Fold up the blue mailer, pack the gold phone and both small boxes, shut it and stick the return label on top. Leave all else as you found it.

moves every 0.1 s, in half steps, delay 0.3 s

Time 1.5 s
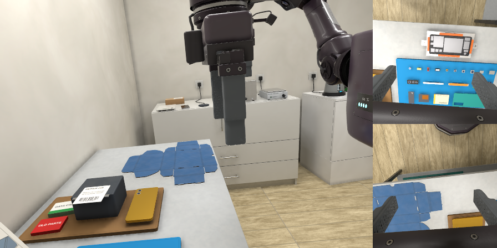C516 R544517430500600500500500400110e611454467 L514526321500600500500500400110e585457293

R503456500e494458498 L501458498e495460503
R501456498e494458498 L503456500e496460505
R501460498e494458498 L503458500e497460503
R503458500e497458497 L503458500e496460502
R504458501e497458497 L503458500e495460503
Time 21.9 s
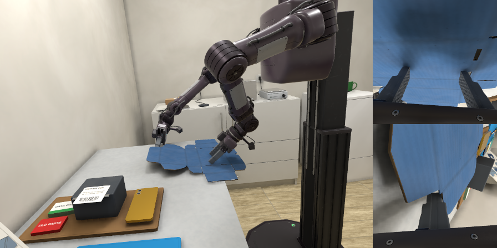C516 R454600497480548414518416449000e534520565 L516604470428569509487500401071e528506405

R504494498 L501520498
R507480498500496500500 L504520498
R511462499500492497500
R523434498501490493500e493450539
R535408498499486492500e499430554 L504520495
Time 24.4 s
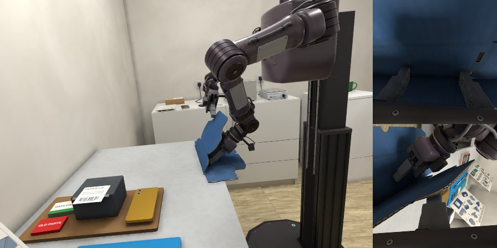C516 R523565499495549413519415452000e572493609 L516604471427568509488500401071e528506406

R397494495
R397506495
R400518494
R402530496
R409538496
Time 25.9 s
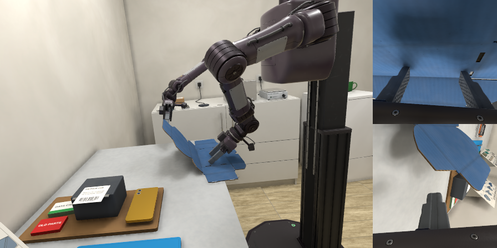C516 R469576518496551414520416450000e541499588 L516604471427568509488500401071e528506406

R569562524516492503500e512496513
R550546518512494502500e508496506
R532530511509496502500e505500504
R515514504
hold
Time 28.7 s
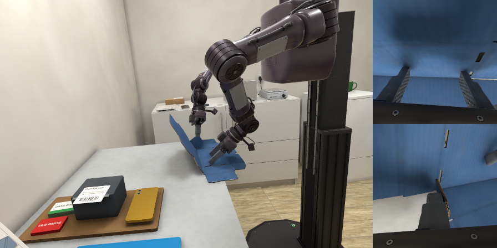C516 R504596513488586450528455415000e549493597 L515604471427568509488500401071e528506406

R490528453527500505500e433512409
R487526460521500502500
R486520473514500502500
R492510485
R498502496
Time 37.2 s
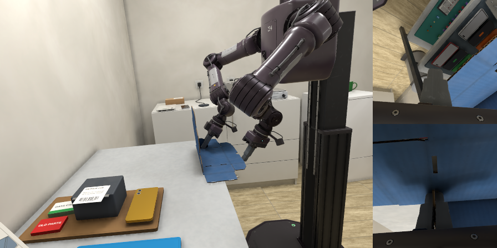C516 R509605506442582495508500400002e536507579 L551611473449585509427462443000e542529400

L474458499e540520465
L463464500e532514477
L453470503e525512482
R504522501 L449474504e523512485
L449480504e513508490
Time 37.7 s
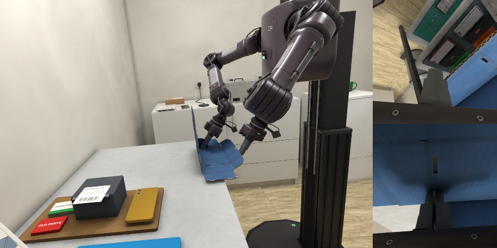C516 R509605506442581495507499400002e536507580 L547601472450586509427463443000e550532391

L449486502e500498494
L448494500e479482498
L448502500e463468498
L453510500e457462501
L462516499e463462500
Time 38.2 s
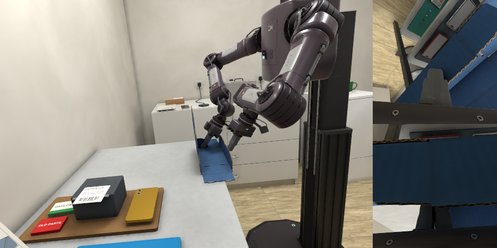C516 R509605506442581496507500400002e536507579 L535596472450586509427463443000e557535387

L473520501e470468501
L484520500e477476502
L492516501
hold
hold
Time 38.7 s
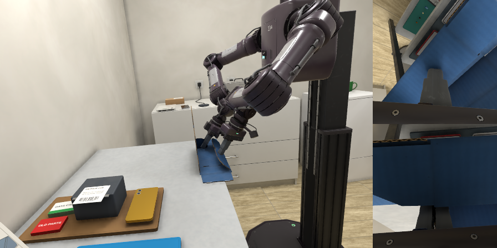C516 R509605506442581496506500400002e536507579 L527600471450586509427463443000e548526387

hold
L499504502
L504490501
L519478503
L540476505
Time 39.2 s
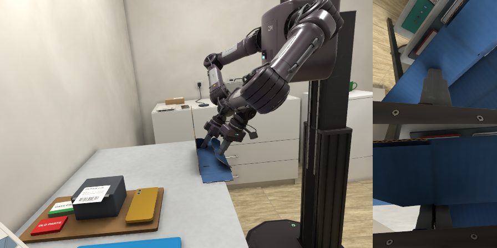C516 R509605506442581496506500400002e536508579 L526601471449585509427462443000e547525387

L556486505
L564502507
L560512503503500497500
L546516495504498493500
L532514480507496485500
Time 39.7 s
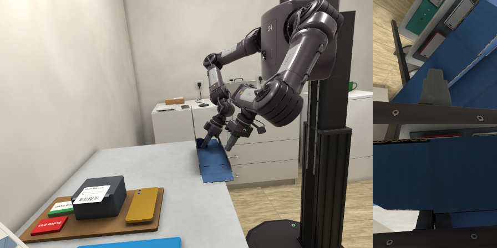C516 R509605506442581496507500400002e536507579 L536597472449586509427463442000e555534387

L521512468514492478500e474440462
L515508460519488471500e484422447
L512506458519488469500
L513504456516490472500
L510502451514492478500
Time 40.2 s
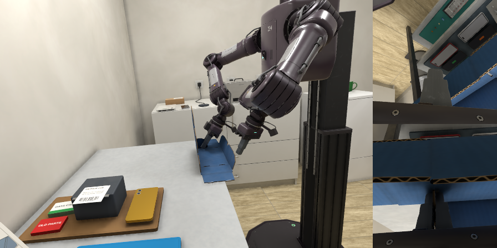C516 R509605506442581496507500400002e536507579 L545600467460591513426477437000e552527383

L504502451509494486500
L500500456
L499500470501500498500
hold
L498500499
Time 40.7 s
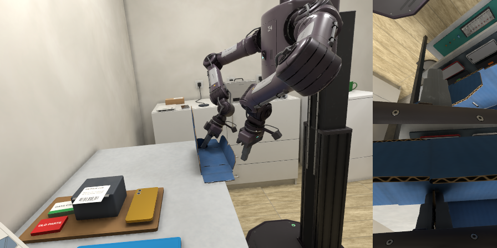C516 R509605506442581496507500400002e536507580 L548601454477595522429500429000e561512365

L500500500
hold
L493500496498502499500
L478498489498504499500
L462494483500502500500
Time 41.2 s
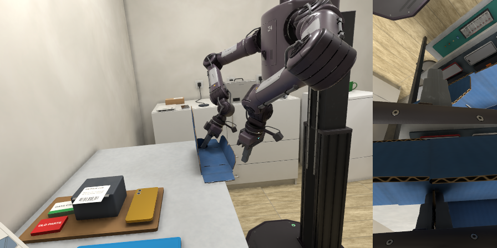C516 R509605506442581496508500400002e536507579 L548601451478595523429500429000e566509362

L449488480501496498500
L441486489503486497500e482484503
L438486505504478495500
L444490526505476491500
L455498544506474487500
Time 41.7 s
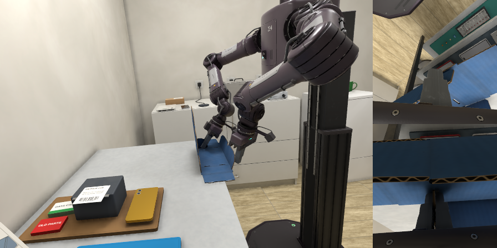C516 R509605506442581496508500400002e536507579 L540600448479595523429501430000e566507361

L472508555507476482500
L488518561505478478500
L505524554502484479500
L516522543500490484500
L517516527501496490500
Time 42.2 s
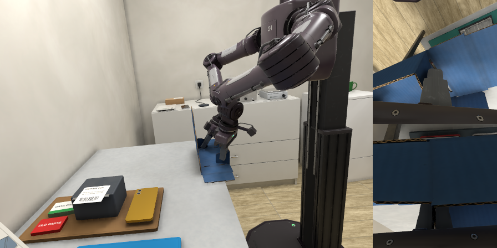C516 R509605506442581496507500400002e536507579 L527599457485596524449513415000e554509369

hold
hold
hold
hold
L498500499
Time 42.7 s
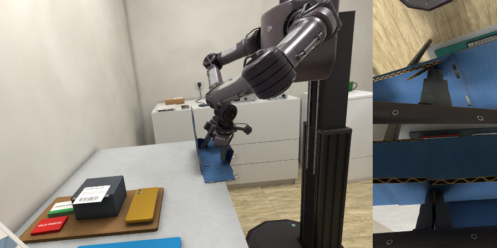C516 R509605506442581496508500400002e536507579 L529603465494597524456519412000e547515378

L493492489500502506500e502484488
L488482474498504512500e511478475
L490476455497512519500e529474459
L494474442498516521500
L493482440503510515500
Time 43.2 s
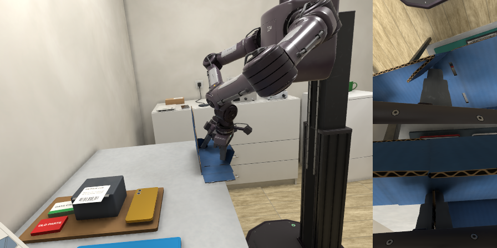C516 R509605506442581495508500400002e536507579 L528602463492597524455518413000e547513377

L491492443512504505500
L482500453521496494500
L471502463529490488500
L466502466534488484500
L463500466534488484500
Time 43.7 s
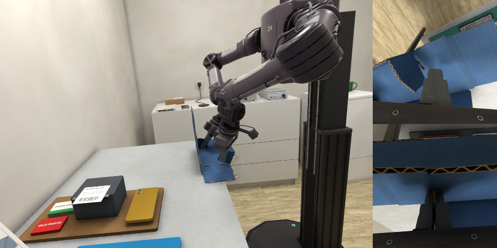C516 R509605506442581495508500400002e536507580 L525598448483594529446516417000e561506363

L465498468534488484500
L462498468534488484500
L445498475534486484500
L428500486533488483500
L423500495531490485500e451524530
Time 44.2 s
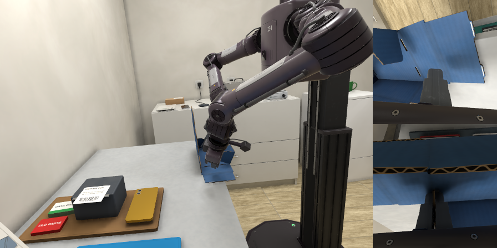C516 R509605506442581496508500400002e536507580 L516598438491582556460548422000e571502357

L428498502526490488500e453522531
L459500518515494494500
L493504536
L518508550499498502500
L529508556495494503500
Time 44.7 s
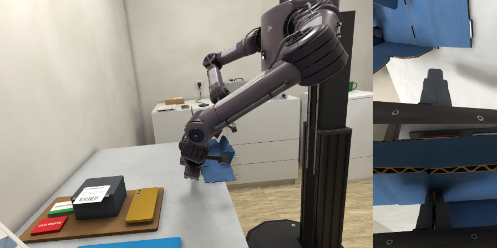C516 R509605506442581496508500400002e536507579 L497598435494565576476573436000e563507362

L540506539488488508500
L545500517483484514500
L542498509476484519500
L534498513472484518500
L527500520472484518500
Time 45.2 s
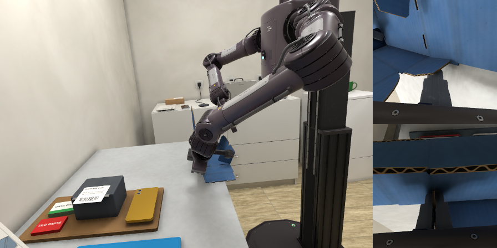C516 R509605506442581496508500400002e536507579 L502600446489567573477570432000e565510362

L522502524470486520500
L519502527468486520500e485514511
L517502530468488520500
L511502533468492520500
L506506536467492517500
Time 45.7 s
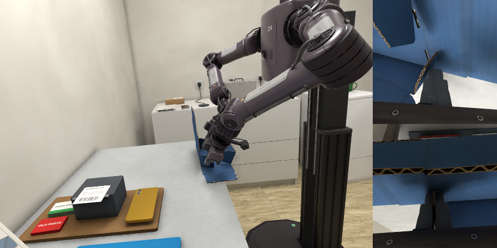C516 R509605506442581495509500400002e536506579 L511599450466579551478546414000e572509359

L492508543467494514500
L479508550470498511500
L472506542478500508500
L474504531483500504500
L484502516
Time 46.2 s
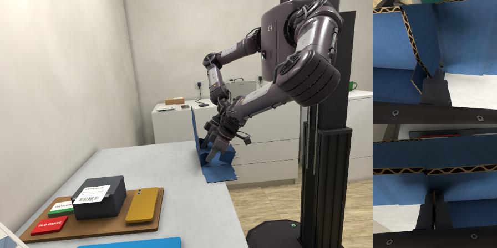C516 R509605506442581495509500400002e536507579 L512601459448583520482511402000e563518367

L495500503
L505498491503500500500e501486490
L516498484510500498500
L524496471518502494500
L529494459525502492500
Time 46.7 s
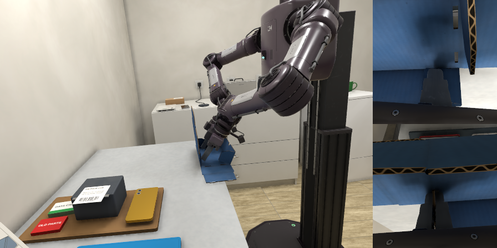C516 R509605506442581495508500400002e536507579 L508601464445583512482502402000e556525377

L518492457528504492500
L507494464526506488500
L500496469519504490500
L499500476511502493500
L500500487505502497500
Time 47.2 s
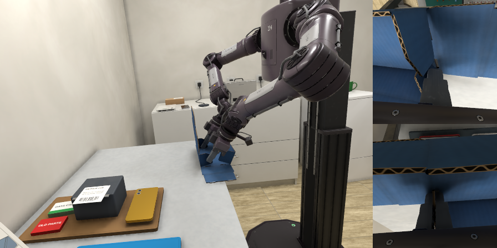C516 R509605506442581495508500400002e536507579 L513600455451582529480522404000e565515365

hold
L500500500
hold
L502498501500500500510
L503484503500500500509
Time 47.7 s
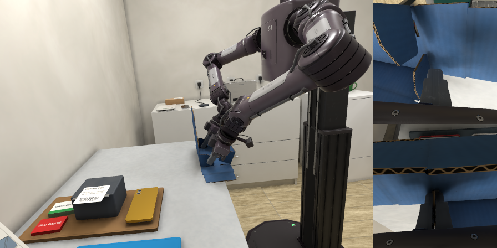C516 R509605506442581495508500400002e536507579 L513599450456582536480530407000e571510360

L506468502499500502518
L510454503496498502500
L512452505495494503511e497482495
L511470509488488508500
L507492514481484513500
L507502516476480516500
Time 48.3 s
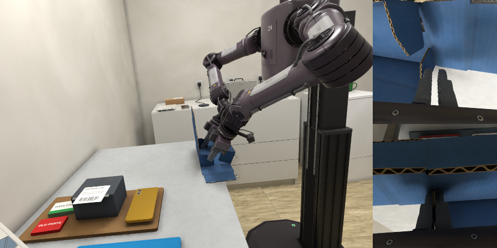C516 R509605506442581495508500400002e536507579 L515593451455582535480529406008e572508359

L510504516475478518500
L513504516475478518500
L512502513474478515503
L508500509480484512500
L505500507488490508500
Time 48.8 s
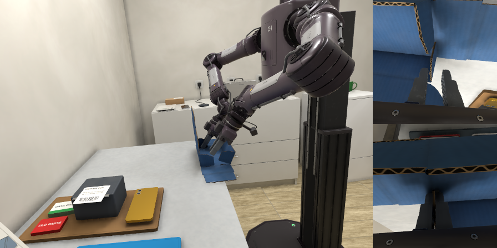C516 R509605506442581495508500400002e536507579 L517590454441580513493511401019e565514364

hold
hold
hold
hold
hold
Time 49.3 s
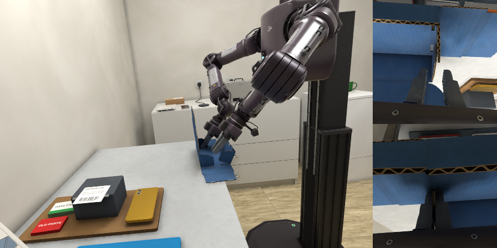C516 R509605506442581495508500400002e536507579 L519590456433574494505496400022e551517375

hold
hold
L502502501
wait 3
L503518503499500504500
L503534503498500509500
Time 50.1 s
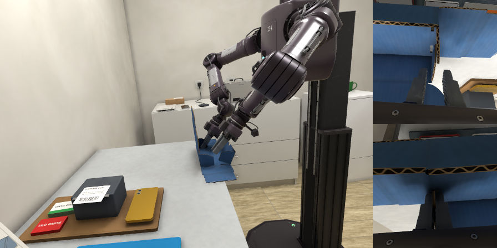C516 R509605506442581495508500400002e536507579 L519591456434574494505496400022e551517375

L502538501498500509500
L501534498
L501520498
L503508500500500500500
hold
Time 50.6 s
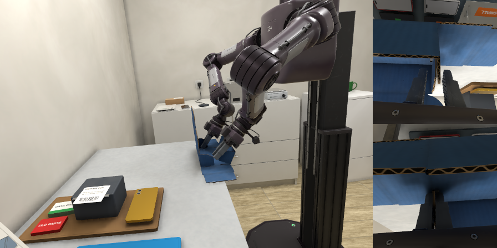C516 R509605506442581495508500400002e536507579 L519597456430571493505495400022e541512384

L500498500500500500478
hold
L502500501
hold
hold
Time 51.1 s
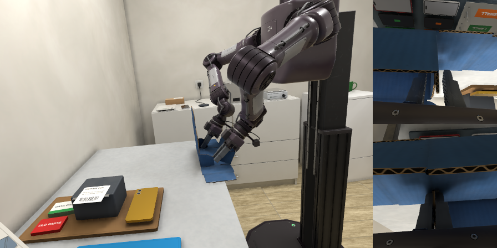C516 R509605506442581495508500400002e536507579 L519599455430571493505495400022e540512386

hold
hold
hold
L500502500
L499506502498498496500
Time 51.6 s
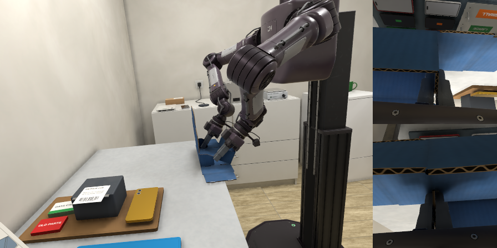C516 R509605506442581495508500400002e536507579 L519599456430571494505496400003e539512386

L496510502499498489500
L493516502498498480500
L490522502498498475500
L488524498498498475500
L488526495495496478500
L487530494495496478500e596584513
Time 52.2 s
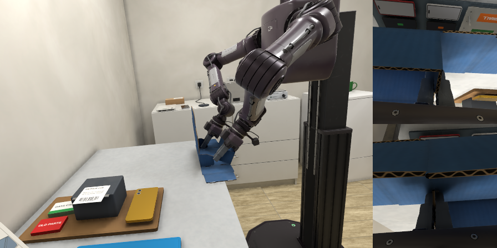C516 R509605506442581495508500400002e536507579 L519599457432573495504497400003e546516381

L491534492496494483500e554552519
L493534496e503516515
L493534496e487504510
Le478500508
hold
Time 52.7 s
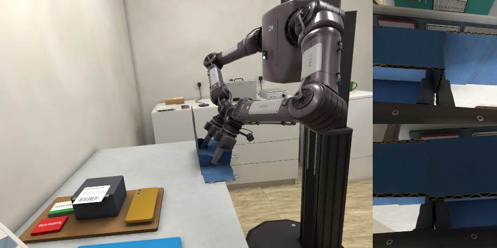C516 R509605506441581496507500400002e536507579 L518603457449586496504498400003e573537376

L500520497493498499500
hold
hold
R506516502501498496510
R506512502501498496514
R506508502
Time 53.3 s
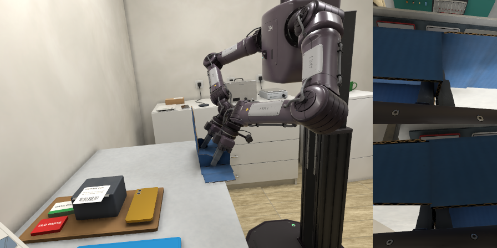C516 R509605506441581496508500400002e536507579 L517605456450587496504498400003e574537377

R507500501500496494515
R510486503498496493500
R512470505495496491505
R518444507492494485500e525472542
R525430508490490481497e528460547
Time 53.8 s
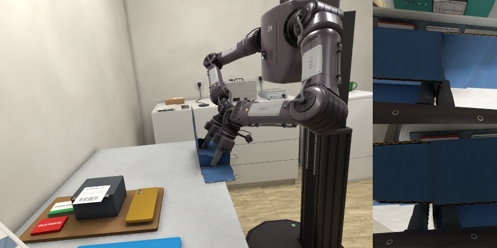C516 R509604506442581495508500400016e536507580 L517605456450587496504498400003e574538377

R529444512496482486500
R532470514504476493492
R536486517507470495500
R540492521509464495488
R543492520510464498500
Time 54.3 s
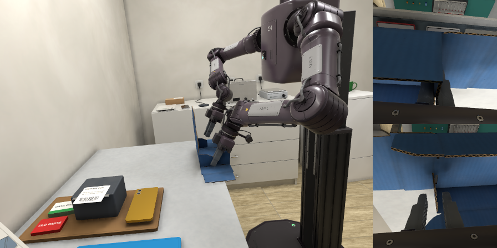C516 R516590508454588485519493402021e543499590 L517605456450587497504498400003e574537377

R543494520510464498500
R541496516511464496500e523484519
R542500512509464495492e518484513
R546508505508464491500
R548514499506466490500
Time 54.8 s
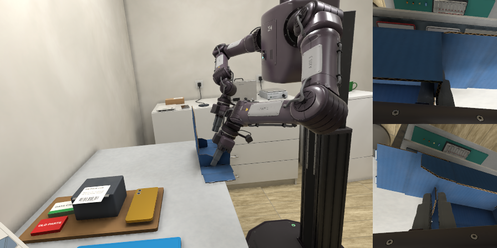C516 R527588514463590479550501413008e552494599 L517605456450587497504498400003e574537377

R544516495506470490500
R537516497505474491500e500514497
R520522498502484494500e504520501
R502530501
R485538506
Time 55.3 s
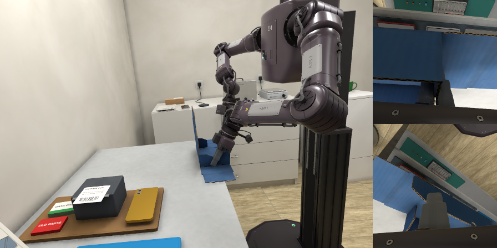C516 R539590514477594476575501434000e554493601 L517605456450587497504498400003e574537377

R474540509500502500500
R460524511498508499500
R447506507495514496500
R442498491495520493500
R445500475496524492500
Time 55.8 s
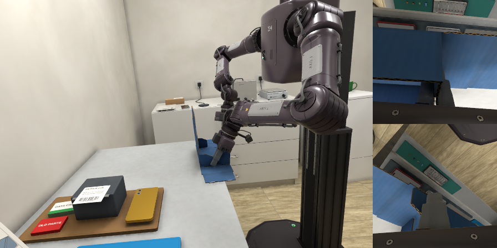C516 R537599515480595476577500436000e554497600 L517605456450587497504498400003e574538377

R459504458496526489500e446508455
R477510447496524483500e443510447
R492514444497520479500
R508518447498518477500
R520514457499512483500
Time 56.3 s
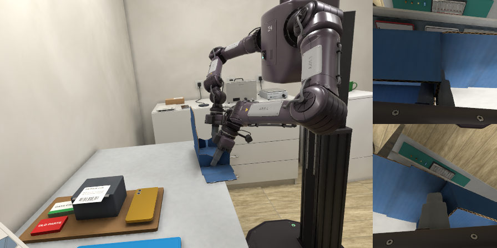C516 R524600509484596476562491422000e546498594 L517605456450587495505498400003e574538377

R524510471499504489500
R514504486
hold
R504502501500500500500
hold
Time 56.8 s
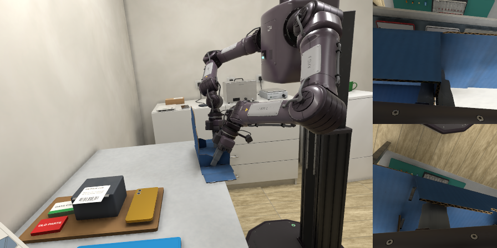C516 R526604498496597476551481416000e537503582 L517605456450587496505498400003e574537377

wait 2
R503500503
R494496513500498506500
R484492528499496510500
R483486545501490517500
R488482555502484523500
R495484559499490517500e550478555
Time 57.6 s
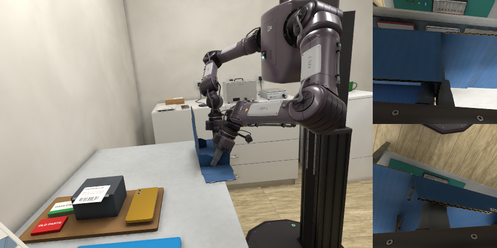C516 R525603498495597476551482416000e537503582 L517605456450587496505498400003e574537377

R500492555495502509510e554482554
R501496545489516504508e557488548
R504500535483526499510
R504500532480530496500
R504500532480532496514
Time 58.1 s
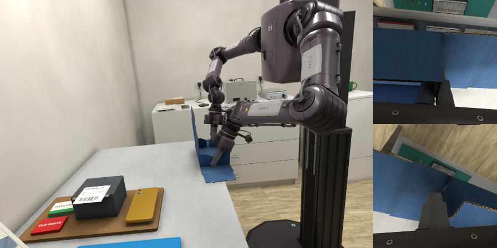C516 R523600511483595475559489420000e549498596 L517605456450587496505498400003e574537377

R507500532480532496500
R504500532478532495504
R504500532478532495500
R503502534480532496506
R505502538480530496500
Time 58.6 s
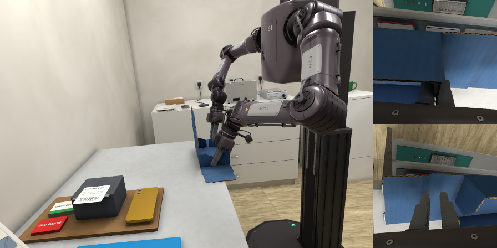C516 R524600522476590463534472410014e565496606 L517605456450587496505498400003e574538377

R504506548479528498513
R504514566479520503500
R505520580479512509505
R506518568484506510500
R504512545489502507500
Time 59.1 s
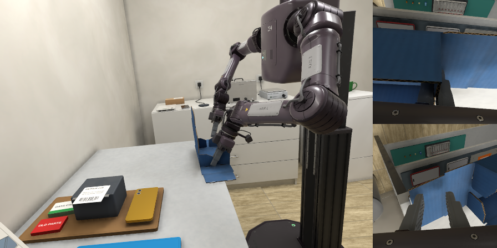C516 R525600531469584455508455411031e580494611 L517605456450587496505498400003e574538377

R500504521
hold
hold
R498518496
R496534492
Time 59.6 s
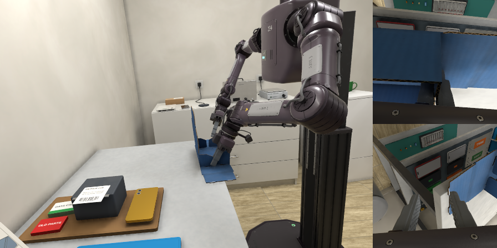C516 R526604547460574446504443418042e588491613 L517605456450587496505498400003e574538377

R493548489500498500500
R493552486
R495536478500498500500
R499512473
R501482480
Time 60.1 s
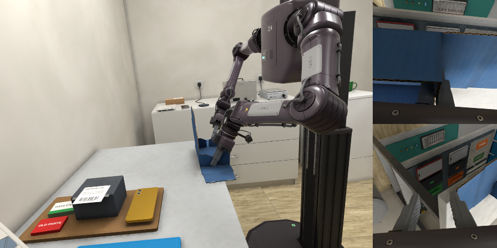C516 R525611546461574446504443418042e583495611 L517605456450587496505498400003e574538377

R502458486
R497440485500498497500
R494432476500496494500
R487432468496494492500
R485438462491490489500
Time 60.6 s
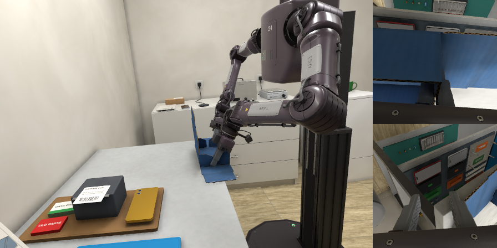C516 R524611541461575446505443418041e580497611 L517605456450587496505498400003e574538377

R482446453483490486500
R480452446479490485500
R476460438478490486500
R477470434476490488500
R479480432475492492500
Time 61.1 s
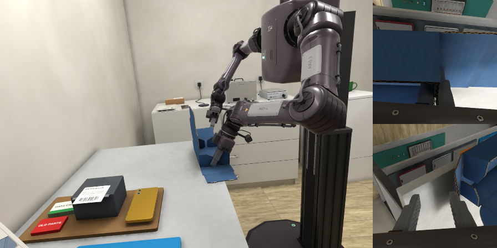C516 R522595533471573438505437423042e584492612 L517605456450586494506497400003e574538377

R481490432477494493500e447520482
R488502437483498496500
R494512442490500499500
R502520452502500501500
R501522462512500502500
